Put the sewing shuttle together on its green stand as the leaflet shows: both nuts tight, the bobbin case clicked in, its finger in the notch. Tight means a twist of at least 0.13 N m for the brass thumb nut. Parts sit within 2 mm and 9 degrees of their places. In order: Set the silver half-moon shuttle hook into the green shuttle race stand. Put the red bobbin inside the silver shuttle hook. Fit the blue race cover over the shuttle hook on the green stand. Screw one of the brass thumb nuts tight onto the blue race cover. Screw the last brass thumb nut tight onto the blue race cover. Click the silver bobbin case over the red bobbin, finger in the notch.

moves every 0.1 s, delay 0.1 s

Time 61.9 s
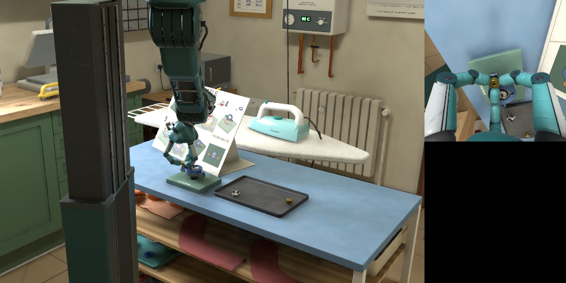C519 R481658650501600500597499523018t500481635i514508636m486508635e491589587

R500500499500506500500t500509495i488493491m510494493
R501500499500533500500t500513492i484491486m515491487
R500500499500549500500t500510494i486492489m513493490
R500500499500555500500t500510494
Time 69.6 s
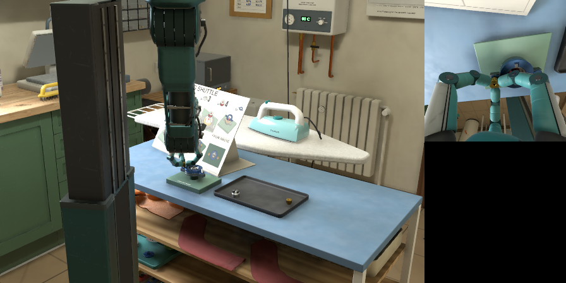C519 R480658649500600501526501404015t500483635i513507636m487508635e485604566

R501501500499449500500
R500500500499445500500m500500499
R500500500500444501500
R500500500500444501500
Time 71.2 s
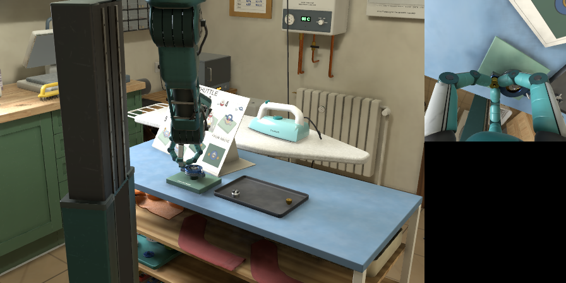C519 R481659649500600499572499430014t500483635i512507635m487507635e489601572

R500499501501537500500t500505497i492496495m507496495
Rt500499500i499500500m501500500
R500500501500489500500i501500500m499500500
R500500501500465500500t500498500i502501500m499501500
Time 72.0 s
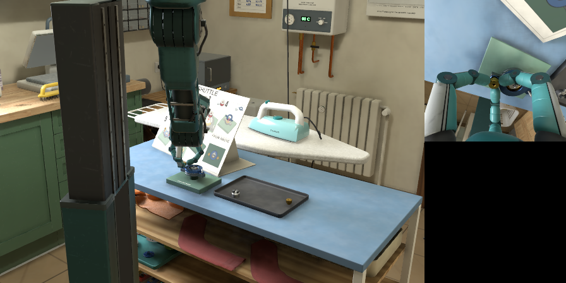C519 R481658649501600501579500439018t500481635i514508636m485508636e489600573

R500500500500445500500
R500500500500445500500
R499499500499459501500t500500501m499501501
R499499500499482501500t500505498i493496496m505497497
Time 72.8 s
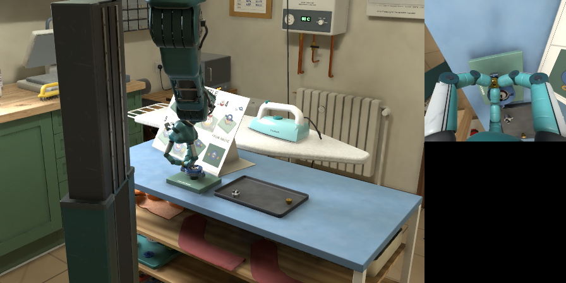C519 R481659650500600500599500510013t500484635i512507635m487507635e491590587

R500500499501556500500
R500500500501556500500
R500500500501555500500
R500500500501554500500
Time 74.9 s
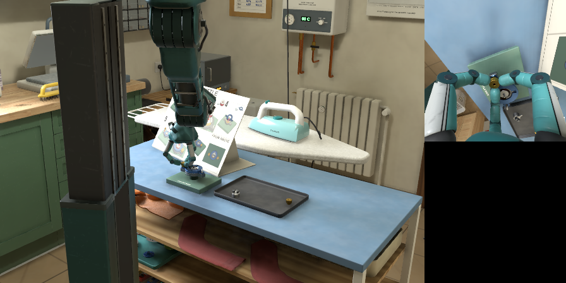C519 R481659650501600500599499513018t500481636i514508636m485508635e491590587

R499500500500503500500t500509495i488493492m510494493
R500500500500530499500t500511494i486492490m512493490
R500500499500548500500t500509495i489494492m511494492
R500500499500555500500i488493491m512493491
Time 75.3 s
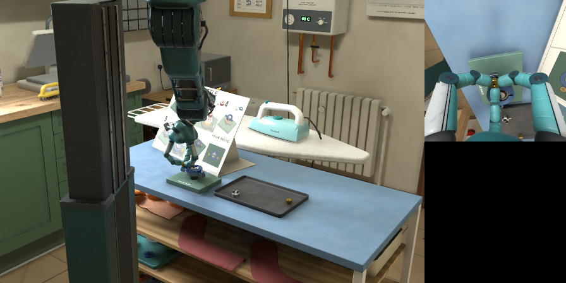C519 R481658650501600500599499514013t500484635i512507635m487507635e491589587

R500500499500555500500t500510493i486492489m514492489
R500500499501555500500t500511492i485491488m515491488
R500500500501555500500
R500500500501554500500
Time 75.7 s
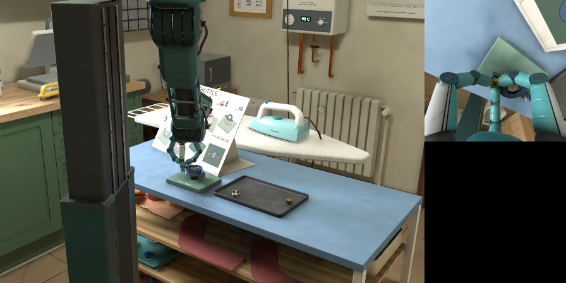C519 R481658649501600500578499437013t500484635i512507635m487507635e489600573

R500500500501546500500t500508495i490494492m510494492
R500500501501525500500t500502499i497498498m503498498
R500500501500500500500t500499500i501500500m499500500
R501500501500473500500t500498500i501501500m499501500
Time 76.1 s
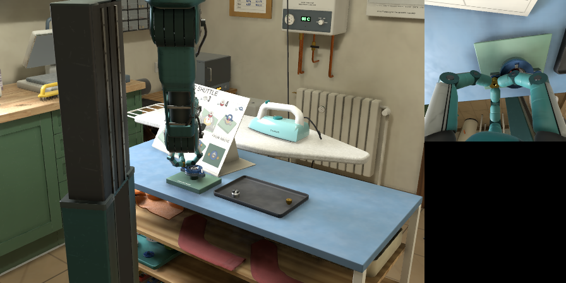C519 R480658649501600500526500404014t500484635i512507635m487508635e486604567

R501501500499455500500t500498500i501501500m499501500
R500501500499447500500
R500500500500445501500
R500499500500445501500
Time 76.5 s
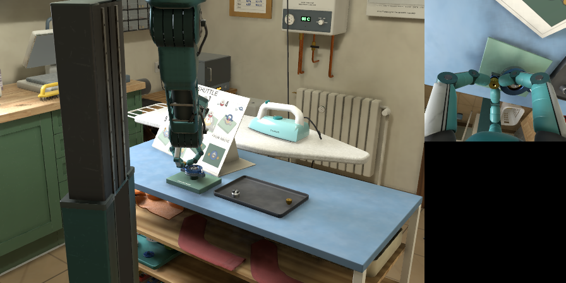C519 R481659649501600500574499433018t500481636i514508636m485508636e489601572

R500499500500445501500
R500499500500445500500
R500499500500451500500t500500501i501500501m502499501
R499499500499472500500t500503499i496498498m503498498
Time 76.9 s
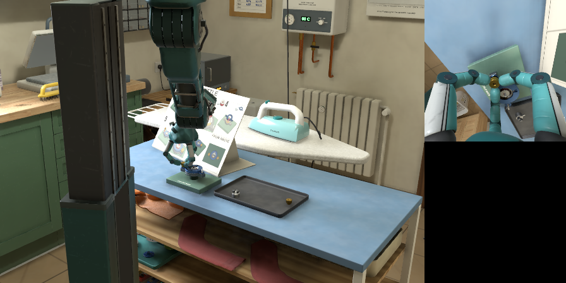C519 R481659649501600501600499509018t500481636i514508636m485508636e491591586

R499500500499497500500t500508495i490494493m510494493
R500500500500525500500t500512493i485491489m514492489
R500500500500546500500t500508496i489494493m510494493
R500500499501554500500t500508496i489493492m511494492
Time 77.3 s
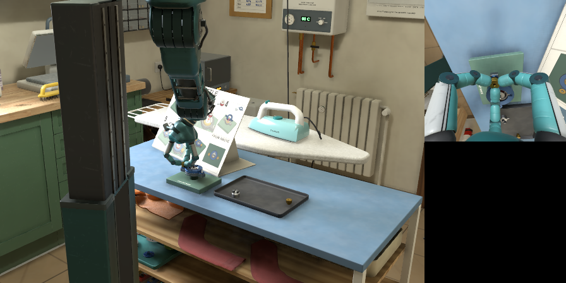C519 R481659650501600500598500518013t500484635i513507635m487507635e491588588

R500500500501555500500t500509494i487493490m513493490
R500500500500555500500t500511493i485492488m514492488
R500500500500555500500m515491488
R500500500501554500500
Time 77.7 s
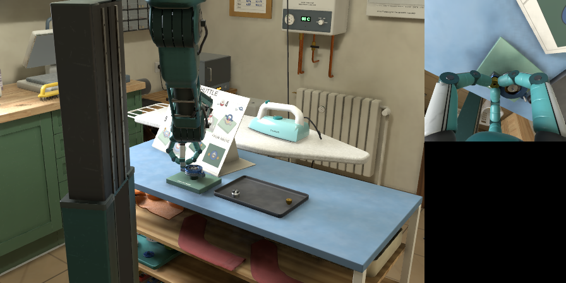C519 R480659649501600499580499440013t500484635i513507635m487507635e489600573

R500500501501549500500t500508495i488493491m512493491
R501500501501529500500t500503498i496498497m504498497
R501500501501505500500t500499500i501500500m499500500
R501500501500479500500t500498500
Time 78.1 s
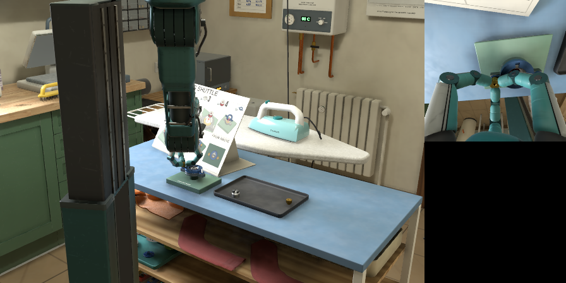C519 R480658649500600500527500404013t500484635i513507635m487507635e485604566

R501501500499458500500t500498500i501501500m499501500
R501501500499447500500
R500500500499444500500
R500500500500444501500m500500499
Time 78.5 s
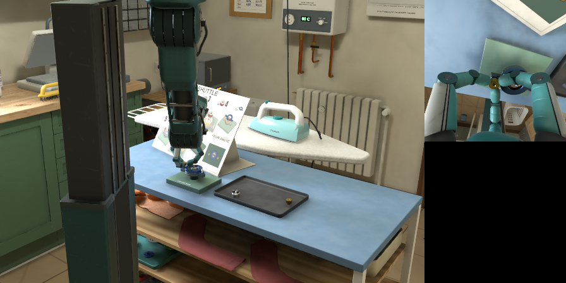C519 R481659650501600500577499437018t500481635i514508636m485509636e489599574

R499500500500445501500
R500499500499445501500
R500499500499448501500t500500501i499499501m501500501
R499499499499467501500t500502500i498499499m501499500
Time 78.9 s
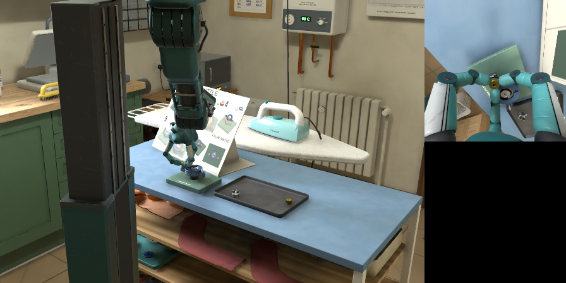C519 R481659650500600501599499515018t500481636i514508636m485508635e492587589

R499499499500491500500t500507496i492495494m508496495
R500499499500520500500t500511493i486492489m513492490
R500500499500543500500t500508495i489494492m510494493
R500499499500553500500i489494492
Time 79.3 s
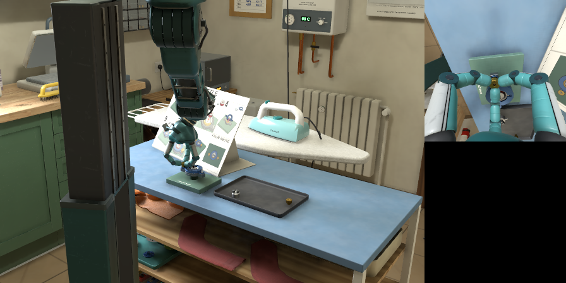C519 R481659650500600500598500521014t500484635i513507635m487507634e491588589

R500499499501555500500t500509495i487493491m511493492
R500500500501556500500t500510494i486492489m513493490
R500500500501555500500t500511493i485491488m514492489
R500499500501554500500
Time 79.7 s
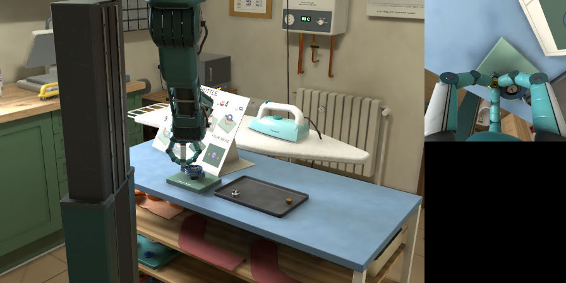C519 R481659649501600499582499443013t500484635i512507635m487507635e489600574

R500499500501551500500
R500499501501534501500
R500499501501514501500
hold
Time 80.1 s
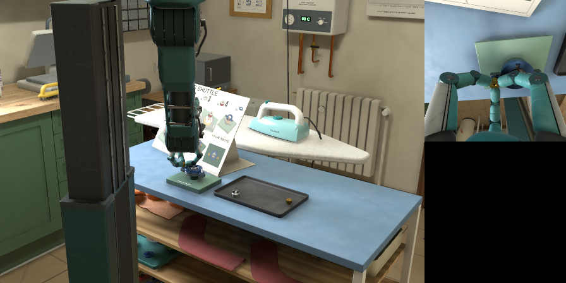C519 R480659649500600500527500404013t500484635i512507635m487507635e486604566

hold
R501499501500498499500t500509494i487493490m512493491
R501499501500494499500t500504497i494497496m505497496
R501500501499476500500t500499500i500500501m500500501
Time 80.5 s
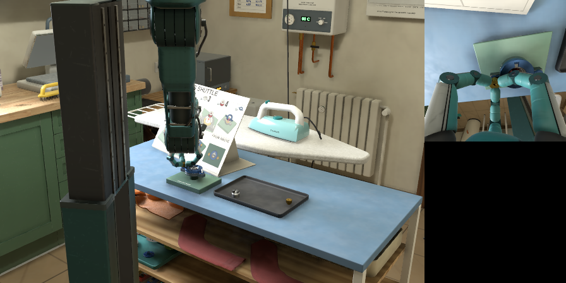C519 R480659649500600501525500403013t500484635i512507635m487507635e485604566

R501500501499458500500i501501500m499501500
R501500500500448500500t500498500i502501500m498501500
R500500500500444501500
R500500500499444501500
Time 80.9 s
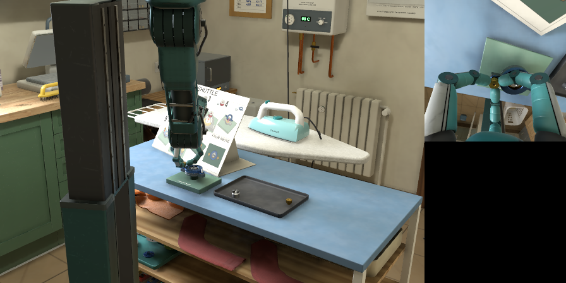C519 R481659649501600500577499437018t500481636i514508636m485508635e489600574

R500500500499445501500
R500499500500445501500
R499499500500448501500t500500501i499499501m501500502
R499499500500467500500t500502500i498499499m501499500
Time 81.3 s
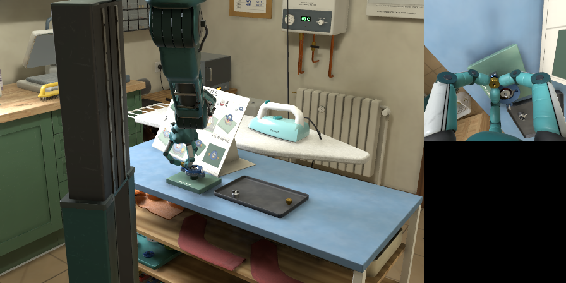C519 R481659650500600500600499505018t500481636i514508636m485509635e492591585

R499499500500491500500t500507497i491495494m508495495
R500500499499520500500t500511493i486492489m513492489
R501500499500543500500t500508495i489494492m510494493
R500500499500553500500t500508495i489494492m510494492
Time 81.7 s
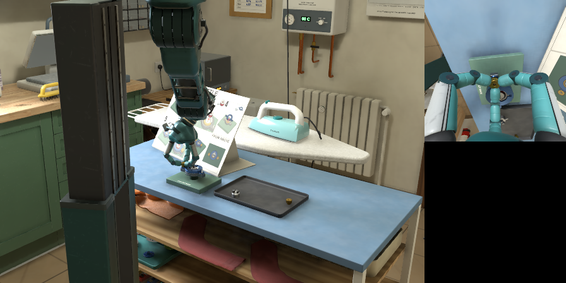C519 R481659650500600500598500521014t500483635i512507635m487508635e491588589

R500499499500555500500t500509494i488493491m512493491
R500500499501556500500t500511493i486492489m514492489
R500500500501556500500t500511492i485492488m514492488
R500499500501554500500
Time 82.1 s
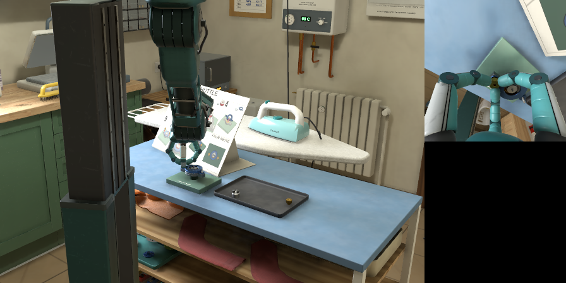C519 R481659649500600499576499435014t500484635i512507635m487508635e488601571

R500499500501551500500t500509493i487493490m512493490
R500499501501534500500t500504497i494497496m506497496
R500499501501511500500t500499500i500500501m500500501
R500499501501484500500i501501500m499501500
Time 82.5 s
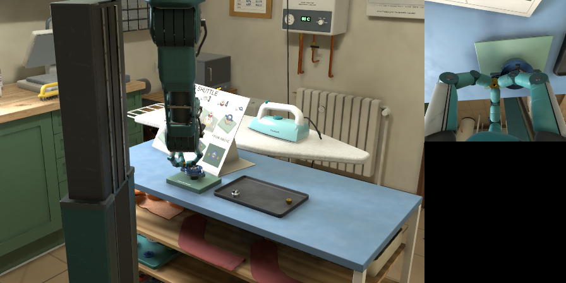C519 R480659649500600500526500404014t500483635i512507635m487508635e485604567

R500500500500461500500t500499500
R501501500499449500500
R500500500500446500500
R500500500500446501500
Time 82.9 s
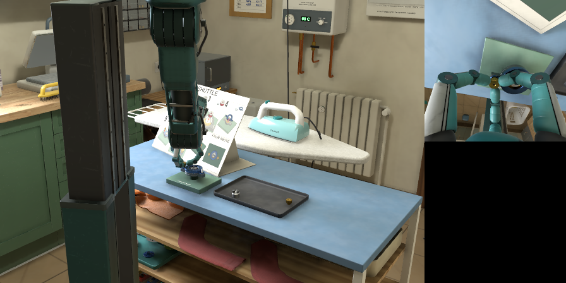C519 R481659649501600500575499434017t500482636i514508635m485508635e489600573

R500500500500445500500
R500499501500445500500
R500499500500446500500t500500501i501501501m500500501
R500499500500462501500t500501500i499500500
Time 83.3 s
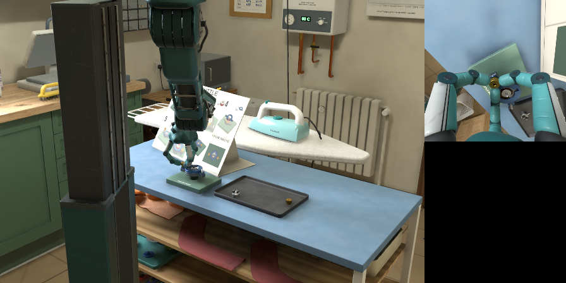C519 R481659650501600500600499500018t500482636i514508635m486508635e491592584

Rt500506497i493496496m507496496
R500500499499515500500t500511493i486492490m513492490
R501500499500540499500t500509495i489493492m511494492
R500500499500552500500
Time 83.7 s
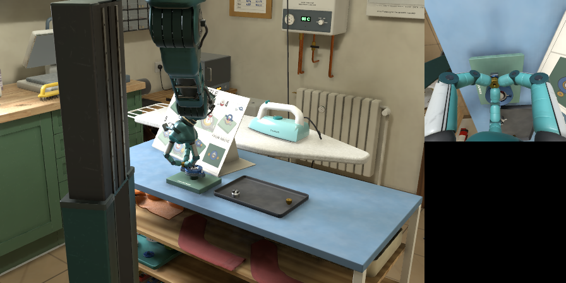C519 R481659650500600500597500524014t500484635i513507635m487507635e492587589

R500500499500555500500t500510494i488493491m512493491
R500500500500556500500t500511493i486492489m514492489
R500500500501555500500t500512492i485491488m515492488
R500500500501554500500
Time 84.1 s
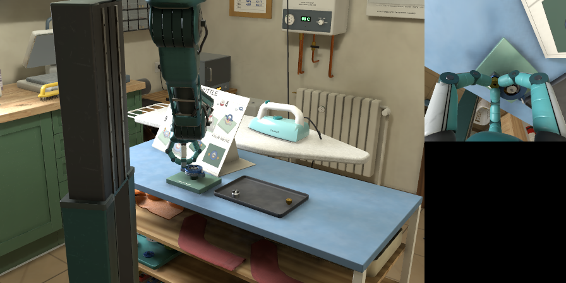C519 R481659649500600499579499438014t500484635i513507635m487507635e489601572

R500500500501553500500t500511493i486492489m514492489
R500500501501538500500t500505497i493496495m507496495
Rt500499500i499500500m501500500
R501500501500489500500i501500500m499500500
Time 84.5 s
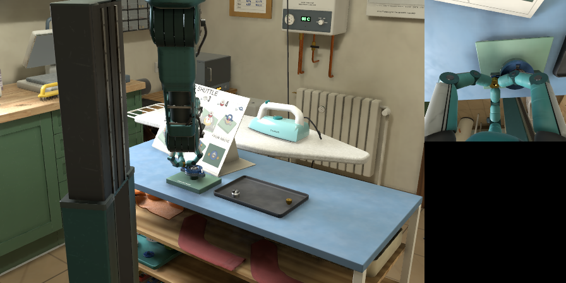C519 R480659649500600500528500404014t500484635i513507635m487507635e486604567

R501500500500465500500t500498500i502501500m499501500
R501500500500451500500
R500501500499446500500
R500500500499444500500
